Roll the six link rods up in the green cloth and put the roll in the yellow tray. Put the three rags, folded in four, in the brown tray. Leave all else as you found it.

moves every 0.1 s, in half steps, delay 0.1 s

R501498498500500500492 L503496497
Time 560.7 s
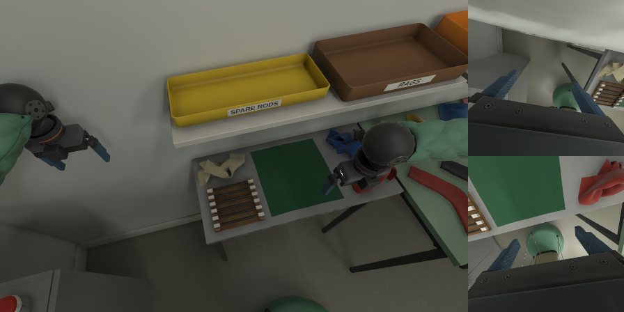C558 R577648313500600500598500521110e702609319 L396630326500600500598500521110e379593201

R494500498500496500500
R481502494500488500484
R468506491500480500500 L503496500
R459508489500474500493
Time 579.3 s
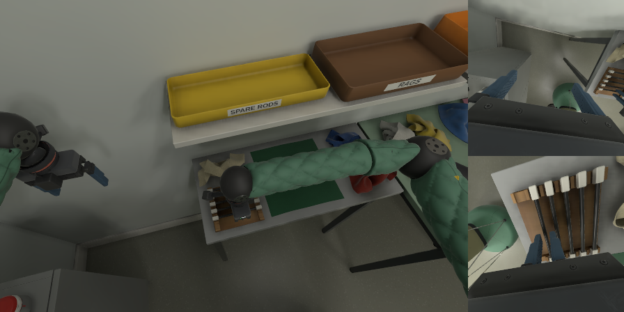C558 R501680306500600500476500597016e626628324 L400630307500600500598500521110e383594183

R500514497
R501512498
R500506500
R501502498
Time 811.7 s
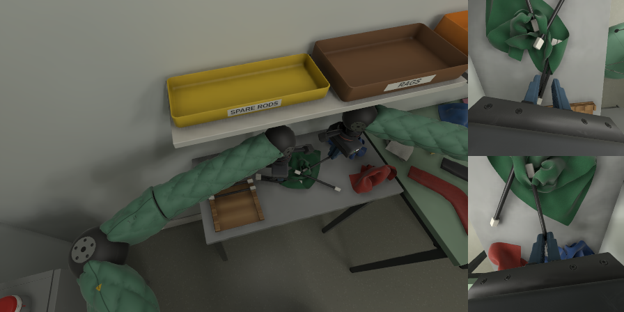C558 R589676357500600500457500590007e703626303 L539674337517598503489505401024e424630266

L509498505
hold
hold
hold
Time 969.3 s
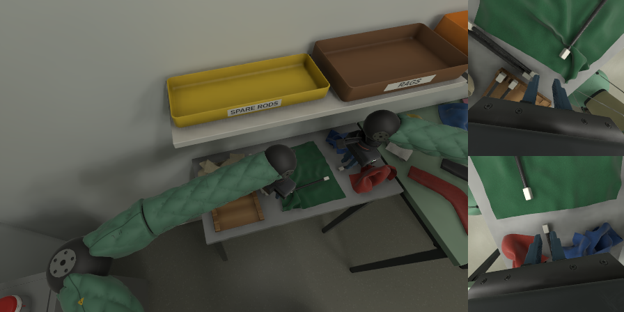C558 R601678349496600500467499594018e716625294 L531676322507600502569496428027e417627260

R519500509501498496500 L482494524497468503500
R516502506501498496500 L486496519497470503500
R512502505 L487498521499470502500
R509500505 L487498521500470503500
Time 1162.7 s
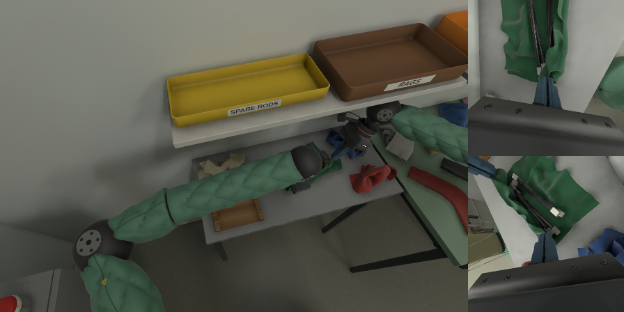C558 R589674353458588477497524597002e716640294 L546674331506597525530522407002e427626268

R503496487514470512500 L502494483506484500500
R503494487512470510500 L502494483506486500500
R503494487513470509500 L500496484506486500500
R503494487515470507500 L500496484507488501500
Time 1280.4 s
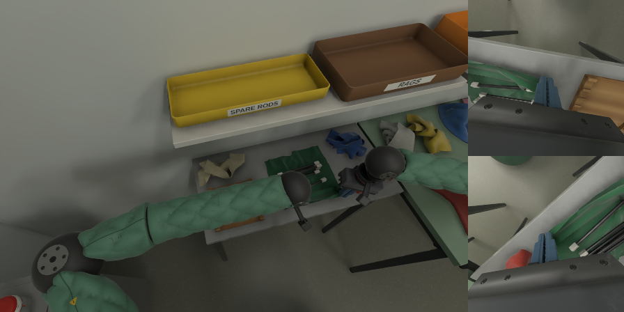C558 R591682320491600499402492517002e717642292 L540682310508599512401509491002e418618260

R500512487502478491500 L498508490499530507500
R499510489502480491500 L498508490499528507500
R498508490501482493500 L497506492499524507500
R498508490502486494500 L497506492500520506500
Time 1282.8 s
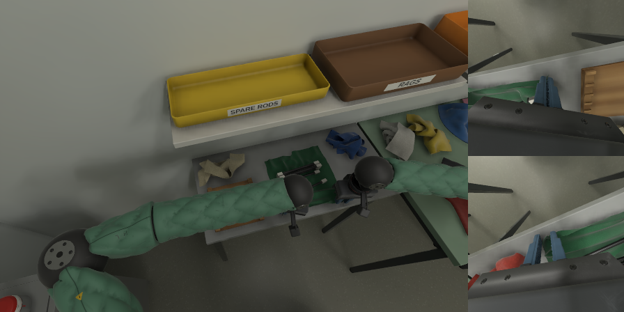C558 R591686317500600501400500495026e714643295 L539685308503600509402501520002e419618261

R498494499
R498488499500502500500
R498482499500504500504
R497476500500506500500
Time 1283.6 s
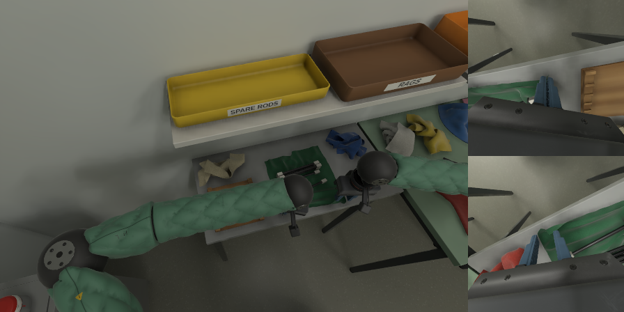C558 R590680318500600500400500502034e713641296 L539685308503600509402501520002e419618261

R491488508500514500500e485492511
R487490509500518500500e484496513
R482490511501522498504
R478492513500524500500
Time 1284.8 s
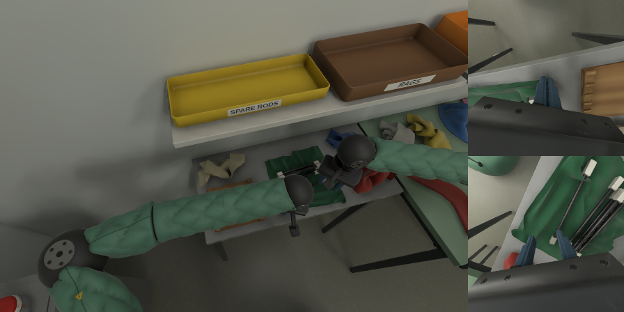C558 R577676329500600501418500557046e698640306 L539685308503600509402501520002e420618261

R465494525500536500500e460502521
R468494525502536501500e459498520
R468494525502536501504
R469496521500534500500
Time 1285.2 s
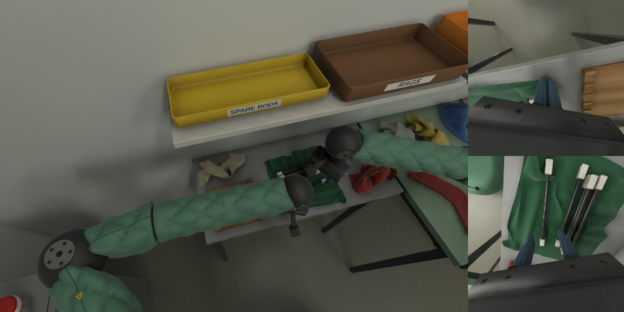C558 R570676335500600500436500577050e691640310 L539685308503600509402501520002e420618261

R469494521500532500500
R473494519500530500500
R476494519500528500504
R477496514500524500500
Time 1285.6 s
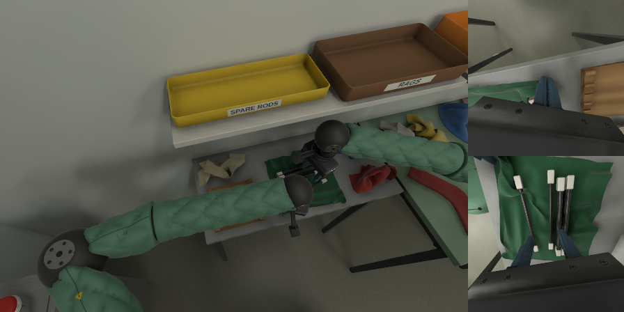C558 R564675340500600500456500590054e684640313 L539685308503600509402501520002e420618261

R480496514502522501500
R484496513502518501500
R488496508501514498500
R492496503
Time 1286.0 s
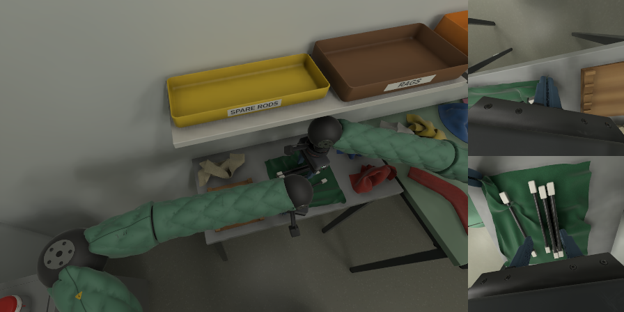C558 R560675343499600500469500595054e680640314 L539685308503600509402501520002e420618261

R497496500500502500503
hold
hold
hold
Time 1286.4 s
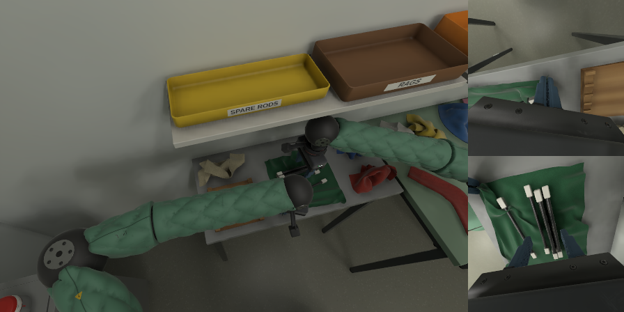C558 R559675343500600500471500596057e680640314 L539685308503600509402501520002e420618261

hold
R500500497 L501498496502502501500
L502498494
R500502497 L504498493500504500500
R498502499500498500497 L504498490500506500500
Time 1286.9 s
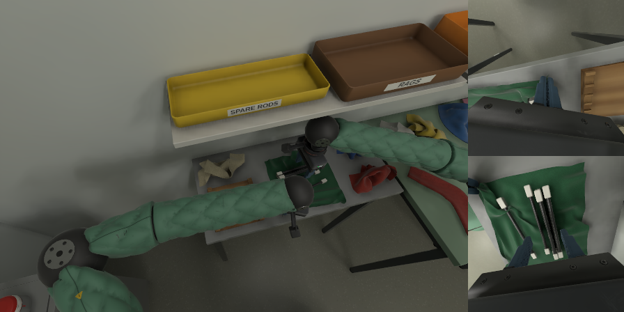C558 R559675343500600500471500596057e680640314 L539685307503600509402501521002e420618262

R498504499 L505498488
R498504499 L505498488500504500500
R498506499500498500500 L506498487500506500500
R498504499 L506498487500506500500
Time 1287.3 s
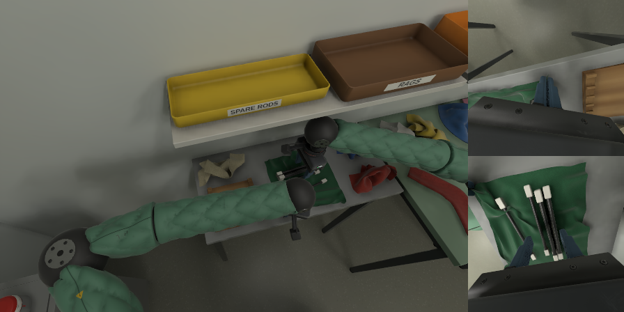C558 R559677343500600500470500595054e680641314 L540685305503600509403501525002e420618262

R498502499 L506498490500506500500
R498502499 L505496491e505498504
R498502499502498501500 L504496493502502501500
R500500497 L502496494502502501500
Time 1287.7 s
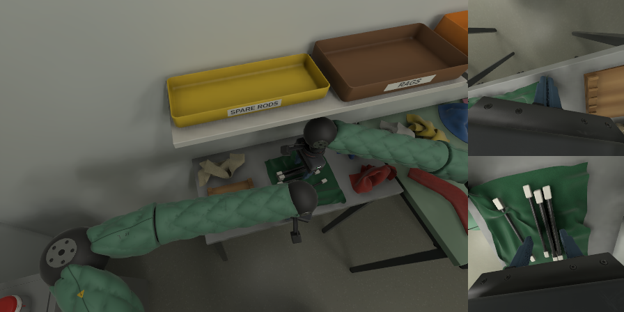C558 R559678343500600500469500595054e680642314 L541685303503600509404501528002e420617262

L501498496
L500498497
R498498499 L500498497
hold
hold
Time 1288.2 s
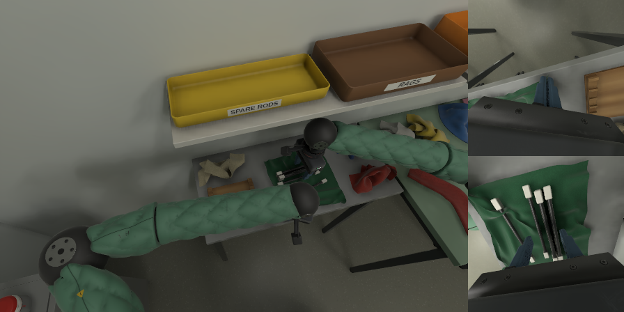C558 R559678343499600500469499595054e680642314 L542686303503600509404500529002e421617262

R500500497
R500504497
R500508500
R500510500
R500510500
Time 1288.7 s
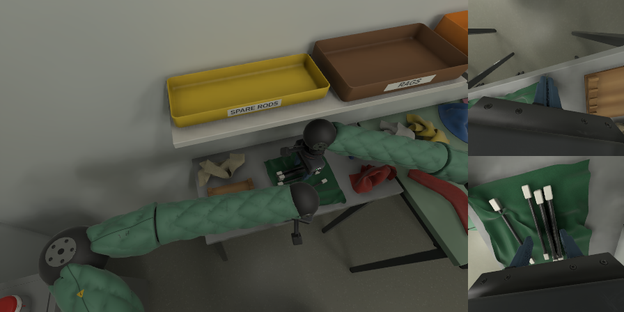C558 R559680343499600500469499595054e680643314 L542685303503600509404500529002e421617262

R498512499
R498512499
R498512499
R501510498
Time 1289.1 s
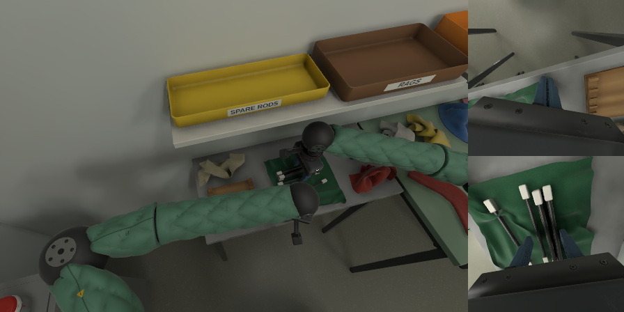C558 R558683344499600500469499595054e680644314 L542686303503600509404500529002e421617262

R501510498 L500498497500502500500
R500508500e496502502
R498504499
R498500499500500500497
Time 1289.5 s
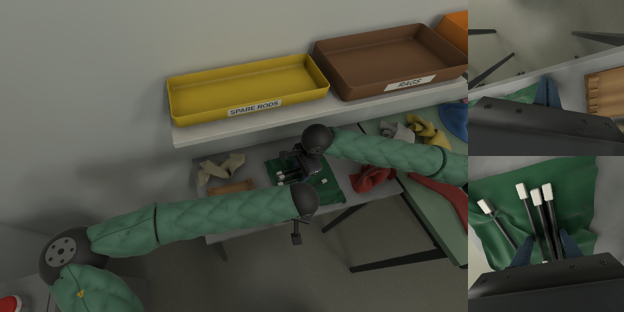C558 R558685344499600501469499595054e680645314 L542686303503600509404500529002e421617262

R500498497500500500496
R500498497500500500508
hold
hold
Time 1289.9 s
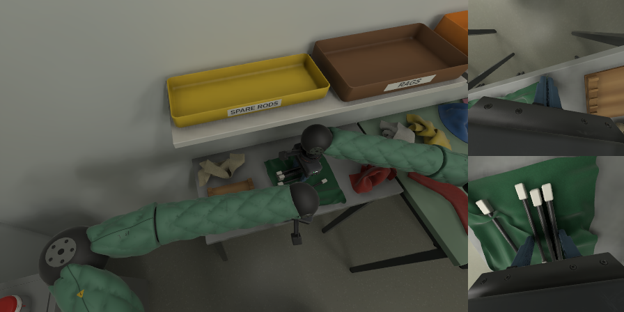C558 R558686344499600500469499595050e680645314 L542686303503600509404500529002e421617262

hold
hold
R501496498501500498497
hold
R498496499500500500497
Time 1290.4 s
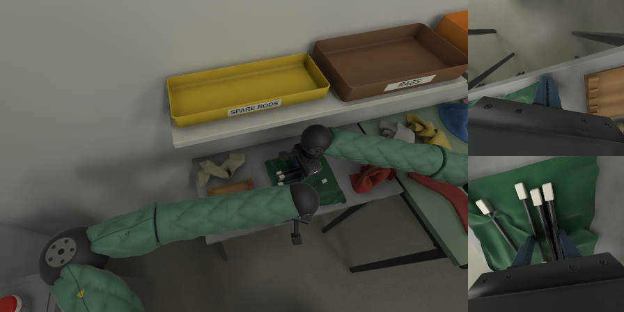C558 R559686344500600501469499595049e680645314 L542686303503600509404500529002e421617262

hold
R500498497500500500497
hold
R501498498500500500497
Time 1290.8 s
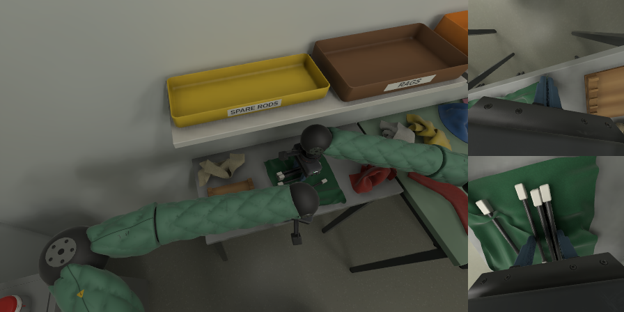C558 R558686344500600501469499595043e680645314 L542686303503600509404500529002e421617262

hold
hold
hold
hold
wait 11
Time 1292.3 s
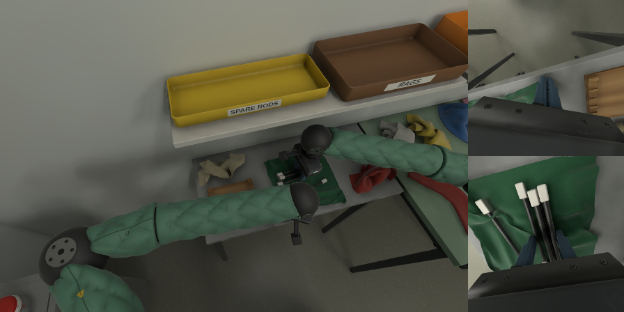C558 R558686344500600500469500595040e680645314 L542686303503600509404500529002e421617262

hold
hold
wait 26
R498496499500500500497
R498496499500500500509
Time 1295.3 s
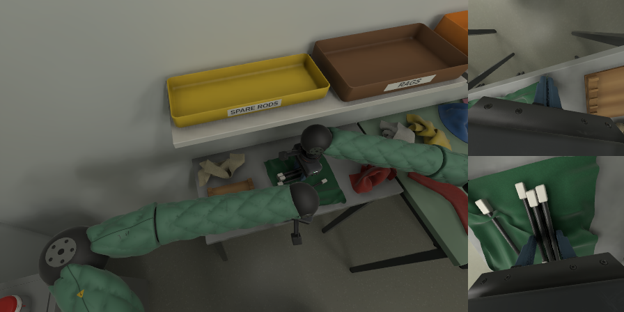C558 R558686344500600500469500595040e680645314 L542686303503600509404500529002e421617262

hold
R500498497500500500497
hold
hold
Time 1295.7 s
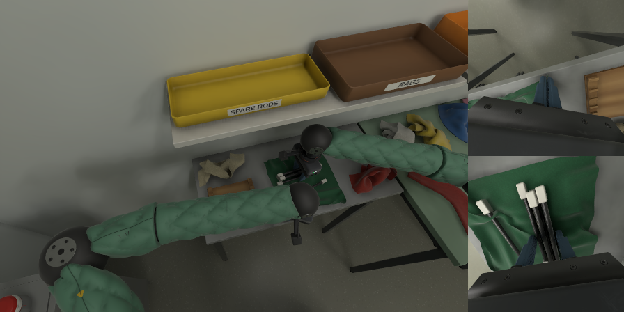C558 R558686344500600500469500595035e680645314 L542686303503600509404500529002e421617262

R501496498500500500497
hold
R500496497500500500497
hold
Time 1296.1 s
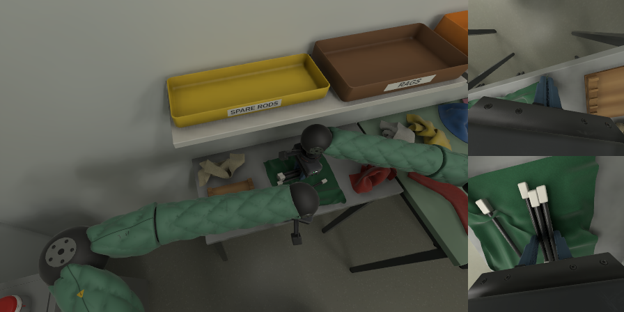C558 R559686344500600500469500595031e680645314 L542686303503600509404500529002e421617262

hold
R500498500500500500496
R500498500500500500509
hold
R500496497
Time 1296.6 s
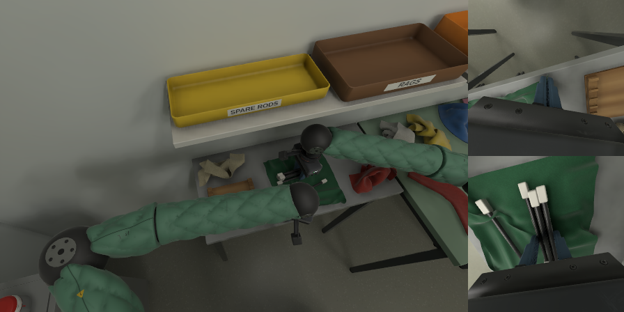C558 R558686344500600500469500595031e680645314 L542686303503600509404500529002e421617262

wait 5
R500494497
R500492497
hold
R500494497
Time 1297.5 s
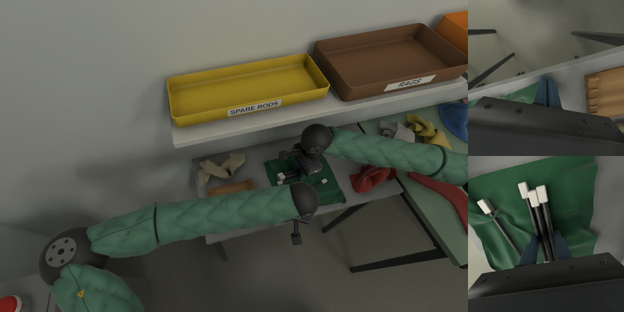C558 R558685344500600500469500595031e680645314 L542686303503600509404500529002e421617262

R500494497
R501494496
hold
R502498494
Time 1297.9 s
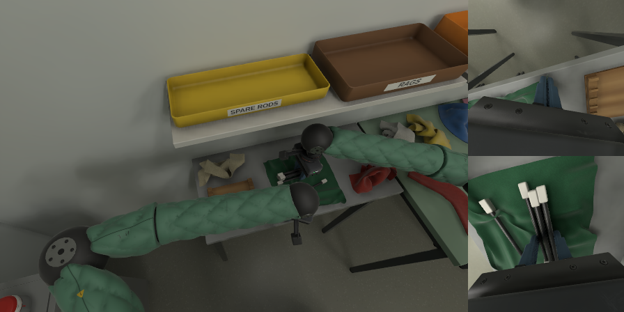C558 R559685343500600500469500595031e680644314 L542686303503600509404500529002e421617262

R504498490501498498500
R503496487
R503496487500498500500
R503496487
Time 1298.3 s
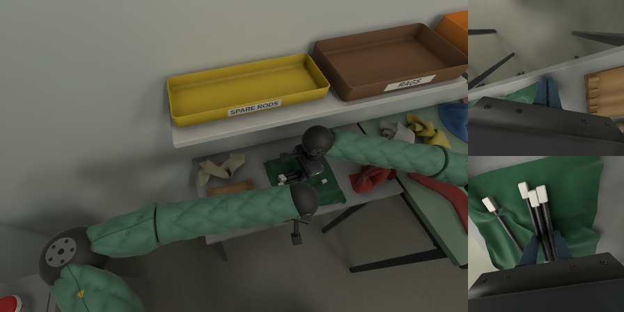C558 R559685342500600501468500595031e681644314 L542686303503600509404500529002e421617262

R505498485500498500500
R505496485
R505498485500498500500
R503496487500498500500
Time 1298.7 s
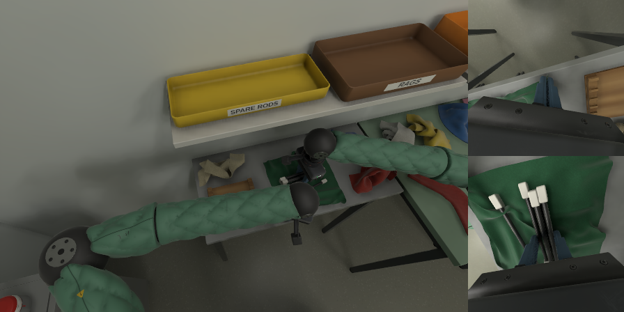C558 R560685339500600500466500594031e682645313 L542686303503600509404500529002e421617262

R503498487500498500500
R504496490500498500500
R504496490
R502496491
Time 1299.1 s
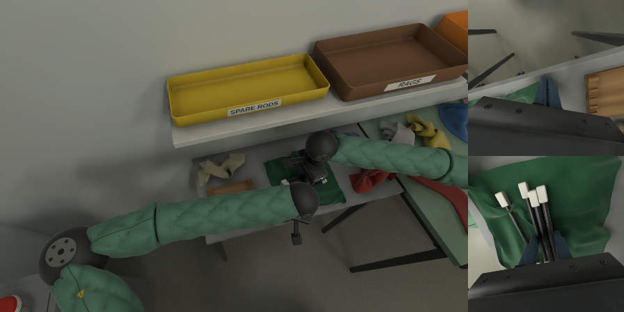C558 R561685337500600500465500594031e683645312 L542686303503600509404500529002e421617262

hold
R501498496
hold
R500500497
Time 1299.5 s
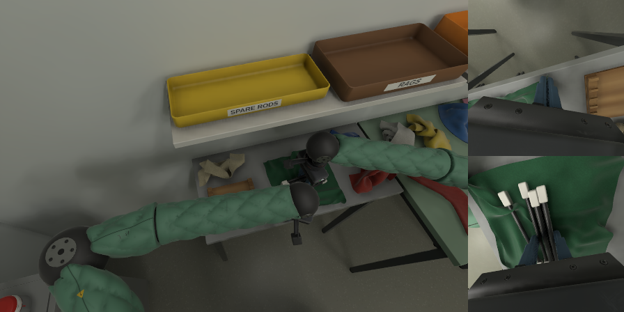C558 R561685336500600500465500594031e684645312 L542686303503600509404500529002e421617262

hold
R498500499
R501500498
hold
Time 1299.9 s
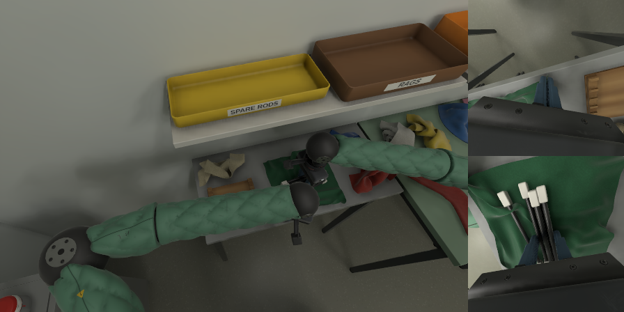C558 R561686336500600500465500594031e684645312 L542686303503600509404500529002e421617262

hold
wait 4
R498496499500498500510
R498496499500498500504
hold
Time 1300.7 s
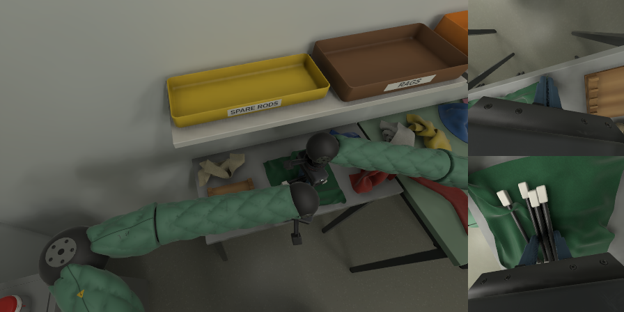C558 R561686336500600500464500593035e684645312 L542686303503600509404500529002e421617262

R500498497
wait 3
R498494499
R498492499
R500486497
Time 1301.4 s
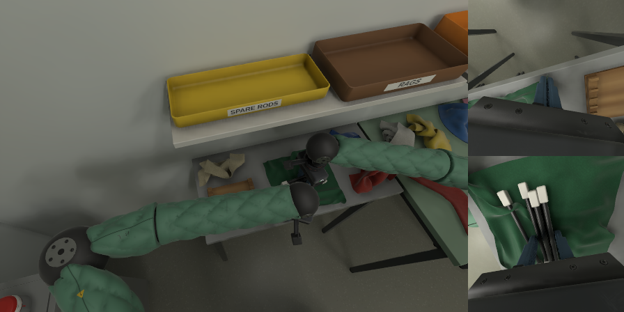C558 R561685336500600500464500593035e684645312 L542686303503600509404500529002e421617262

R501482498
R501478498
R500478497
R498478499
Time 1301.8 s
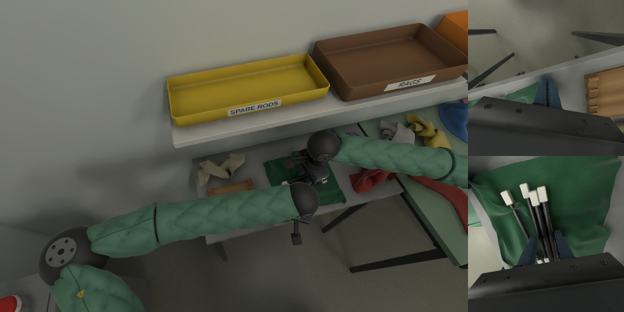C558 R561682336500600500464500593035e684644312 L542686303503600509404500529002e421617262

R498476499
R498480499
R500484497
R501488498
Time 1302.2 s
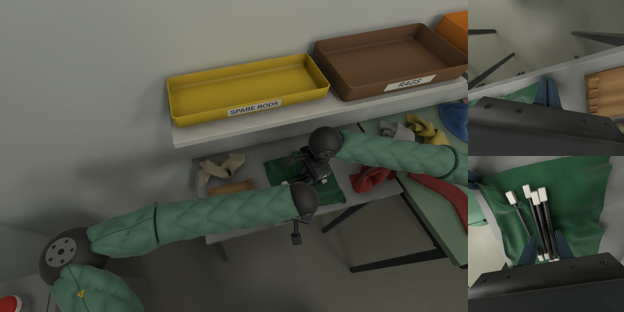C558 R561679336500600500464500593035e683642313 L542686303503600509404500529002e421617262

hold
hold
R498498499
hold
R504498495500496500500
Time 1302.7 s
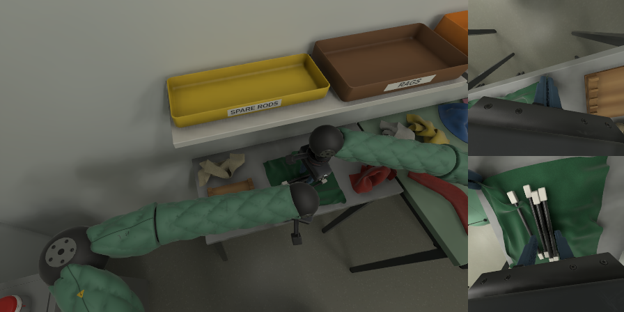C558 R561678336500600500464500593035e683642313 L542686303503600509404500529002e421617262

R509496492502488501500
R513496491502482501500
R515496489500478500500
R517498486500476500500
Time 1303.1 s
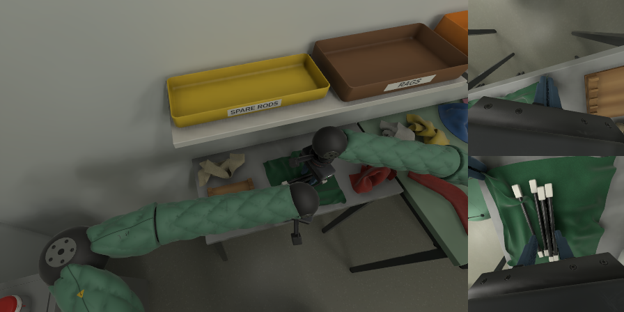C558 R564678335500600500454499589035e686642312 L542686303503600509404500529002e421617262

R520496486500472500500e514496493
R523496486500470500500
R523496486500468500500
R523498483500466500500
